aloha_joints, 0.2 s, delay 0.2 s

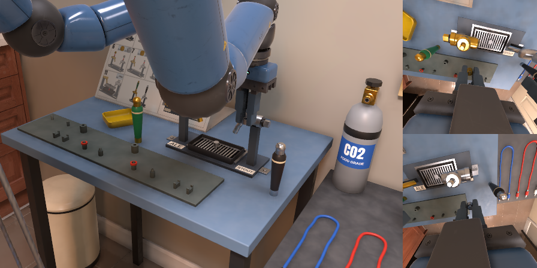R joints -12 26 77 0 -103 12, 577 -108 998, 0 0 -100, 0 -100 0, 14. L joints -17 29 73 0 -103 17, 584 58 1007, 0 0 -100, 0 -100 0, 14. Torso joints 831. Base. Camera -143 -435 1360, 76 46 -46, 54 -84 4
[-0.303, 0.513, 1.277, 0.001, -1.791, 0.304, 0.15, -0.214, 0.451, 1.350, -0.001, -1.803, 0.212, 0.15, 0.831, 0.000, 0.000, 0.000]

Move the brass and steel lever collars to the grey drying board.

[-0.354, 0.406, 1.198, 0.002, -1.605, 0.355, 0.00, -0.211, 0.287, 1.351, -0.001, -1.640, 0.209, 0.00, 0.831, 0.000, 0.000, 0.000]
